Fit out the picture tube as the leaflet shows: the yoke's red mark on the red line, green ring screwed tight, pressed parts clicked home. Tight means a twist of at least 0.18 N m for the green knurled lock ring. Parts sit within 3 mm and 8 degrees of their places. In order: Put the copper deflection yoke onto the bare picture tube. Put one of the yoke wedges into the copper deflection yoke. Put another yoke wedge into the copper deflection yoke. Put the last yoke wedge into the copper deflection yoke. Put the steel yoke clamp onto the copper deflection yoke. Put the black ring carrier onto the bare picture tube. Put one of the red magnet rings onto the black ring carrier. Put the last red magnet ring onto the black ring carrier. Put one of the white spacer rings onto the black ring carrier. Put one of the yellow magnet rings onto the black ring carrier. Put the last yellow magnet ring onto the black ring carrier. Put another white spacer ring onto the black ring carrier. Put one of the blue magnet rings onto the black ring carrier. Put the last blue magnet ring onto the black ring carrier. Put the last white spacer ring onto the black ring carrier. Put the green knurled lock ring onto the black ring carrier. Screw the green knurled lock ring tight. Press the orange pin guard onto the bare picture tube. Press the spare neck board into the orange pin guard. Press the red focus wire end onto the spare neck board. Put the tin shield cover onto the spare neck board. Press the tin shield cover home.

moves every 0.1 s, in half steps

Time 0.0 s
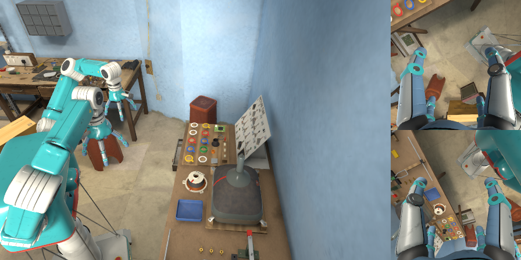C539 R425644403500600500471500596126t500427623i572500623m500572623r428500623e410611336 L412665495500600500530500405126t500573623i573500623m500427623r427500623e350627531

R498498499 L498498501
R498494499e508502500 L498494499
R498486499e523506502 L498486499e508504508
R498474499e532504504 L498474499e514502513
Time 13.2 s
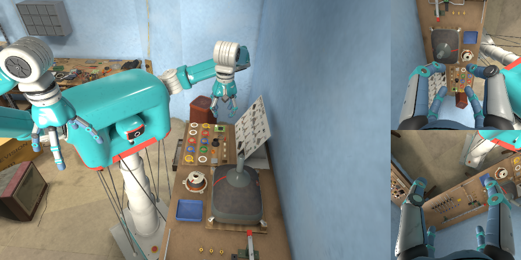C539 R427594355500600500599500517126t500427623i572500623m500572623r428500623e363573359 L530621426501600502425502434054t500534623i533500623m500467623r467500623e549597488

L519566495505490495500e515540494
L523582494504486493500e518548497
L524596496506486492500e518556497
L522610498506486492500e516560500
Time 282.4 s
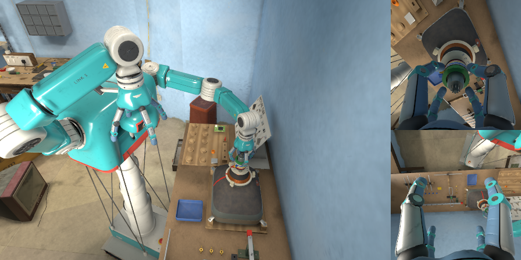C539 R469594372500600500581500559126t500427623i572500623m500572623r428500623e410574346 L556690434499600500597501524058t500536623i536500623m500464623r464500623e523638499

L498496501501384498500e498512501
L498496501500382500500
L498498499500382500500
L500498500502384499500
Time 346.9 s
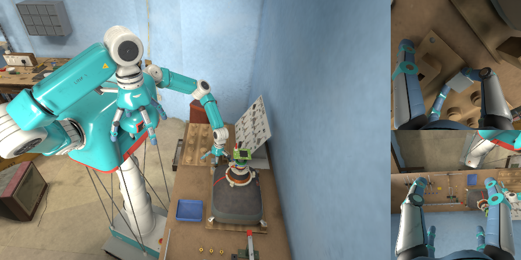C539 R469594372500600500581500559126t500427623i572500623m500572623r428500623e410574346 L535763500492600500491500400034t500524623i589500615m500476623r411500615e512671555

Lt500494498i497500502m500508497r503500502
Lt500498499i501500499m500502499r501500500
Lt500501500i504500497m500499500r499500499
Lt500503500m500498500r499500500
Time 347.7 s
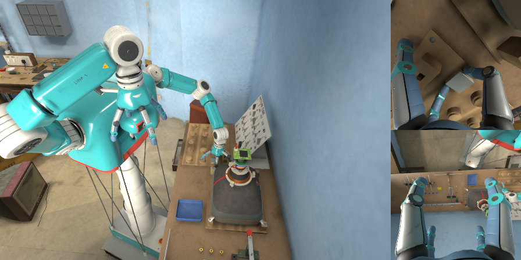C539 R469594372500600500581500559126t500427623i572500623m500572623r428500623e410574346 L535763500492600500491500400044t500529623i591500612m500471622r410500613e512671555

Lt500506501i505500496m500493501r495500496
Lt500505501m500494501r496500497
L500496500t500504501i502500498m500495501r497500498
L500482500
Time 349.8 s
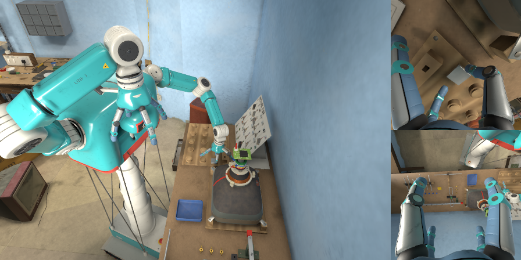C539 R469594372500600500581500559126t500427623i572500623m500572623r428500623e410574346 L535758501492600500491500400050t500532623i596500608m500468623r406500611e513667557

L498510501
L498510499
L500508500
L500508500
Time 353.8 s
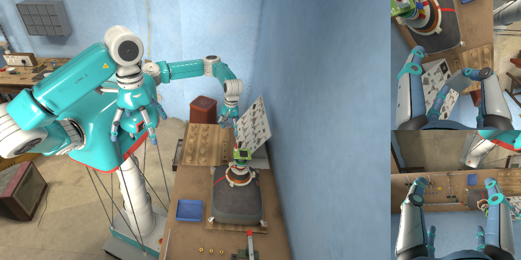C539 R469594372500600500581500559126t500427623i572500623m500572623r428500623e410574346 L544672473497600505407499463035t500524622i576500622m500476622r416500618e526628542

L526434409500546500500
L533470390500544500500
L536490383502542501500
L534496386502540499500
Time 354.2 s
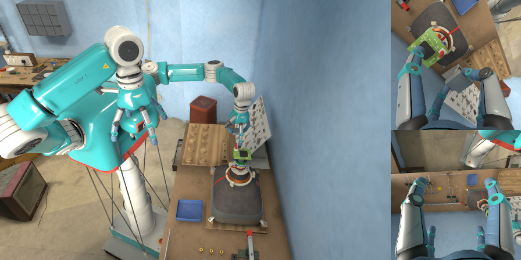C539 R469594372500600500581500559126t500427623i572500623m500572623r428500623e410574346 L551665449498600507400498496035t500524622i576500622m500476622r416500618e527624516

L528500404499530498500
L522502428499518498500
L517508446
L514514457
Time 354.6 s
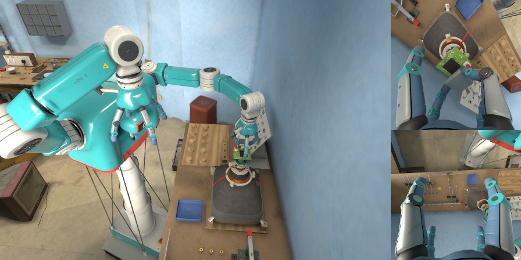C539 R469594372500600500581500559126t500427623i572500623m500572623r428500623e410574346 L556667433499600507400499508035t500524622i575500622m500476622r416500618e521623494

L507522473
L502528491
L500534500
L499530502
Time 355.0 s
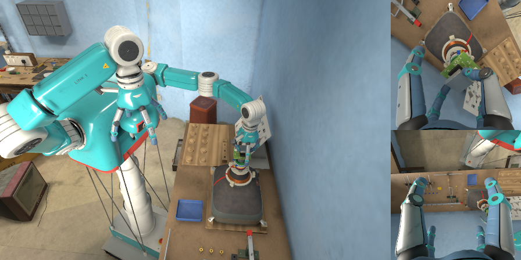C539 R469594372500600500581500559126t500427623i572500623m500572623r428500623e410574346 L557674431499600507400499507035t500524622i575500622m500476622r416500618e519626489

L498518501
hold
hold
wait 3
L499494502
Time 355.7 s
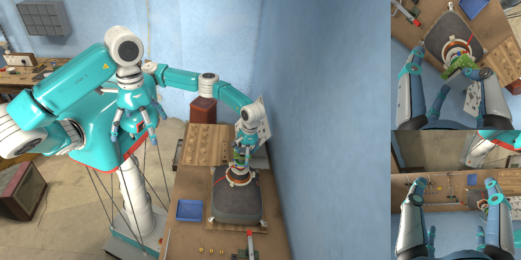C539 R469594371500600500581500559126t500427623i572500623m500572623r428500623e410574346 L557676431500600507400499507035t500524622i575500622m500476622r416500618e520627489

hold
hold
hold
L496500499501500502500
L496504499503498503500
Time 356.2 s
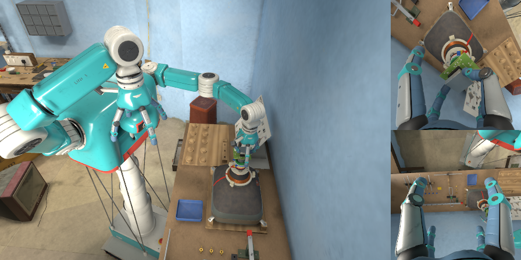C539 R469594372500600500581500559126t500427623i572500623m500572623r428500623e410574346 L557676431499600507400499507035t500524622i575500622m500476622r416500618e520627489

L498506499
L498506499502498501500
L498506501
L498506501
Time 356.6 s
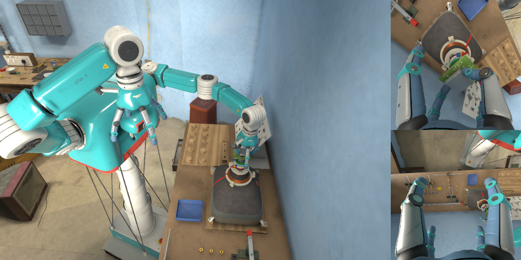C539 R469594371500600500581500559126t500427623i572500623m500572623r428500623e410574346 L557677430497600509400497506035t500524622i575500622m500476622r416500618e518628487

L498508501
L498508501
L498504501
hold
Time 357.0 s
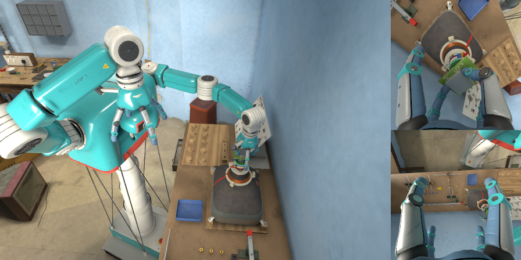C539 R469594372500600500581500559126t500427623i572500623m500572623r428500623e410574346 L557679430497600509400497506035t500524622i575500622m500476622r416500618e518629487

L496498501
hold
L498498501
Lt500497499m500506498
Lt500499500m500500501
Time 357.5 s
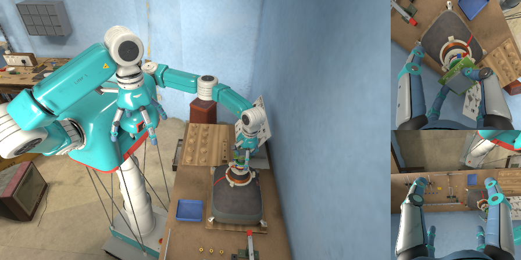C539 R469594372500600500581500559126t500427623i572500623m500572623r428500623e410574346 L557680431497600509400497506035t500524623i575500622m500476622r416500618e518629487

Lt500502500m500498500
Lt500503500m500497500
hold
hold
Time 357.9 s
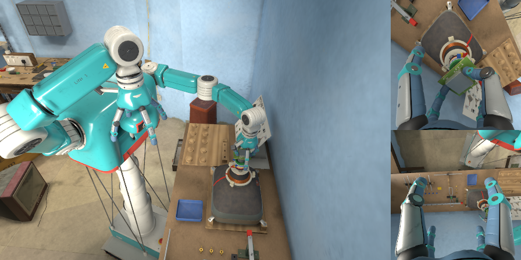C539 R469594372500600500581500559126t500427623i572500623m500572623r428500623e410574346 L557680430497600509400497506040t500526623i575500622m500473622r416500618e518629487

hold
Lm500498500
L499490502
L499480502
L500476508494500500500t500501500i508500496r495500497
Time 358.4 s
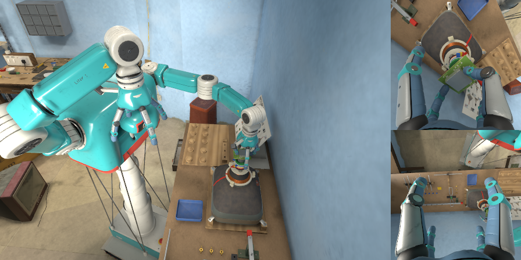C539 R469594371500600500581500559126t500427623i572500623m500572623r428500623e410574346 L556677431497600508400497506042t500527623i576500622m500472622r416500618e518628487

L503482518485498498500t500502500i514500492
L503490520484498496500i514500492r491500493
L501496512491500498500i513500491m500500501r493500495
hold
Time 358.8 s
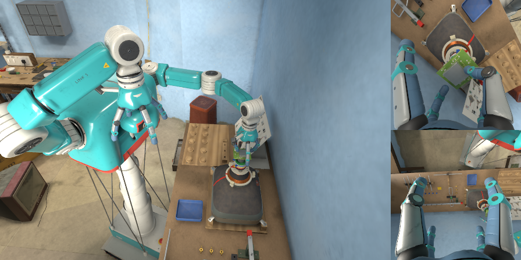C539 R469594372500600500581500559126t500427623i572500623m500572623r428500623e410574346 L557676433499600500400499505044t500529623i591500613m500471623r410500614e523628497

Li507500495
Lt500493500m500507500r494500495
Lt500489501m500512500
Lt500489501i501500499m500512500
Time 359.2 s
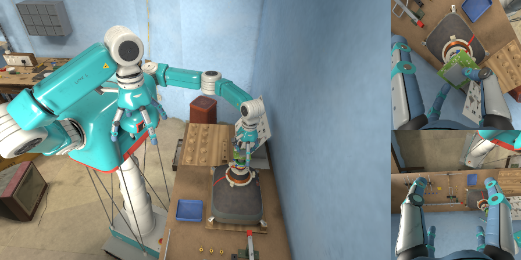C539 R469594372500600500581500559126t500427623i572500623m500572623r428500623e410574346 L557676433499600500400499505030t500522623i596500609m500478624r405500610e523628497

Lt500498500m500504499
Lt500494497i498500502m500510496r501500501
Lt500497499i501500500m500503499r500500499
Lt500493498i498500502m500507498r501500501
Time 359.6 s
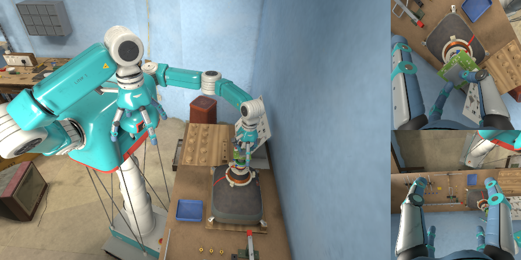C539 R469594372500600500581500559126t500427623i572500623m500572623r428500623e410574346 L557676433499600500400499505017t500516622i596500609m500485622r405500610e523628497

Lt500493498i496500503m500509497r503500503
Lt500494497i493500505m500509496r505500504
Lt500502501i502500498m500498501r498500498
L499500502t500505503m500493504
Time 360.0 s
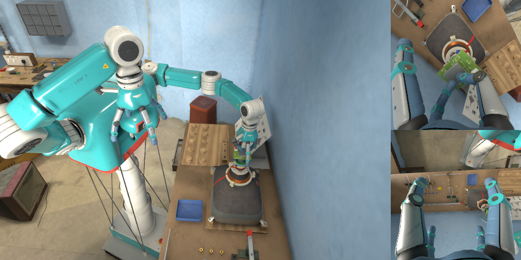C539 R469594372500600500581500559126t500427623i572500623m500572623r428500623e410574346 L557676433499600500400499505008t500512621i592500612m500491620r408500612e523628497

L498508501m500492504
L498514501
L498516501
L498524501m500498501r499500499
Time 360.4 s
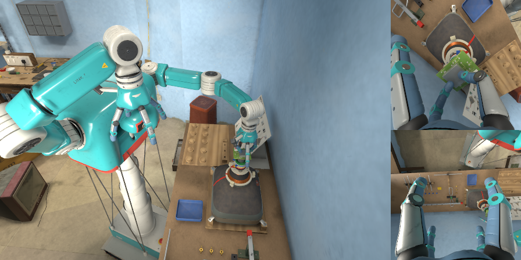C539 R468594372500600500581500559126t500427623i572500623m500572623r428500623e410574346 L557677433499600499400499505015t500514622i596500609m500486622r404500609e523629497

L499532502t500502501
L498532501m500498502
L500532500m500498501
Lt500498500i499500501m500504499r502500502
Lt500495498i495500504m500509496r505500504
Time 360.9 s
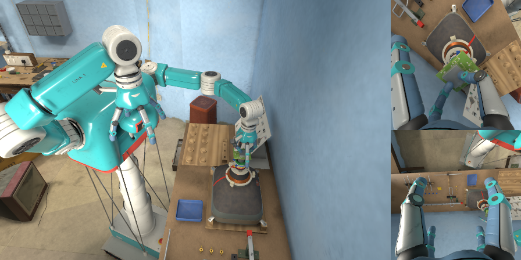C539 R468594372500600500581500559126t500427623i572500623m500572623r428500623e410574346 L557678433500600499400500505015t500513621i596500609m500484621r404500608e523629497

Lt500495498
L502516501m500507498
L508488500t500502502i501500500m500499501r499500500
L508454500t500507504i504500497m500492504r496500497
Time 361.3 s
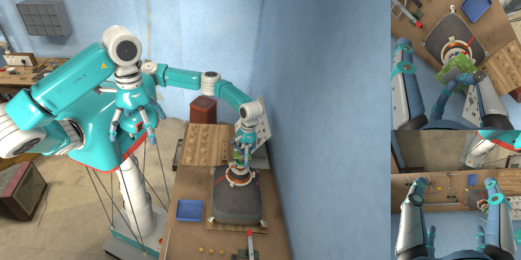C539 R468594372500600500581500559126t500427623i572500623m500572623r428500623e410574346 L557678433499600500400499505004t500509620i592500612m500492619r408500612e523629497

L497424497t500508504i504500496m500490505
L471424483499502498500t500513502m500485503
L439446458t500518501m500480502
L419466436t500524500m500475500r499500499
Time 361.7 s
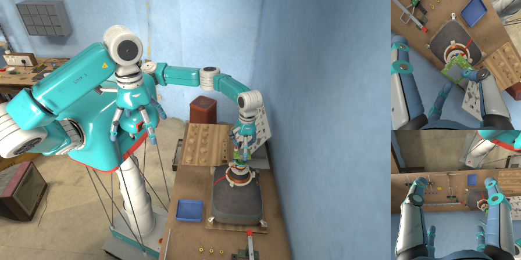C539 R468594372500600500581500559126t500427623i572500623m500572623r428500623e410574346 L551664429499600500400499506032t500523623i595500609m500478623r405500609e521622494

L411474428t500527500i500500501m500472500
L415476435t500521500i501500500m500477500
L429480448
L454486467
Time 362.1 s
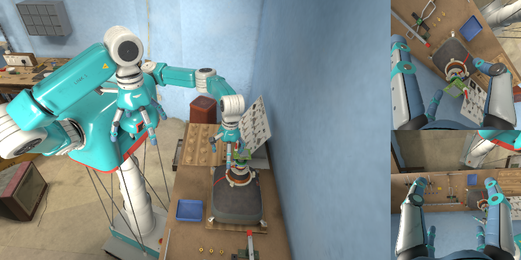C539 R469594372500600500581500559126t500427623i572500623m500572623r428500623e410574346 L534659415499600500400499506086t500550623i597500608m500451624r404500609e516619484

L482494486
hold
L499498502
hold
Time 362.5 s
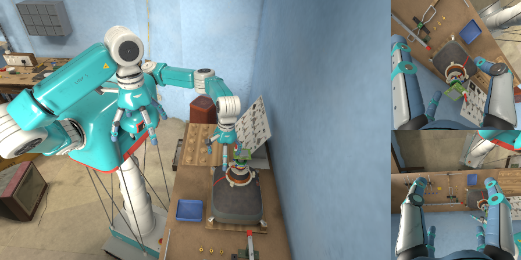C539 R469594372500600500581500559126t500427623i572500623m500572623r428500623e410574346 L531659413499600500400499506090t500551623i597500608m500448623r404500609e515618483

hold
hold
hold
hold
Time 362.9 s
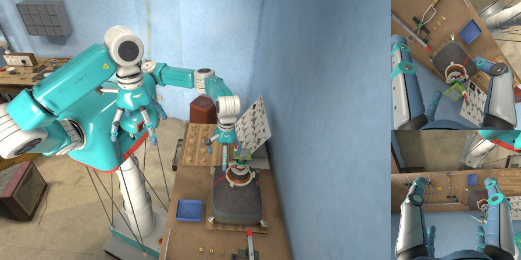C539 R469594372500600500581500559126t500427623i572500623m500572623r428500623e410574346 L531659413499600500400499506090t500551623i597500608m500448623r404500609e515618483

hold
hold
hold
hold
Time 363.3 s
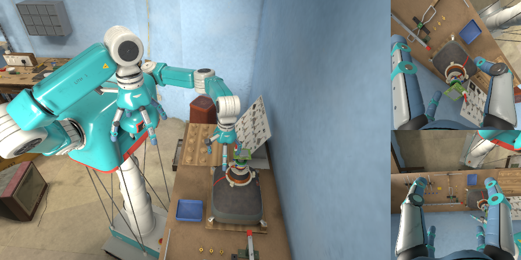C539 R469594372500600500581500559126t500427623i572500623m500572623r428500623e410574346 L531659413499600500400499506090t500551623i597500608m500448623r404500609e515618483

done
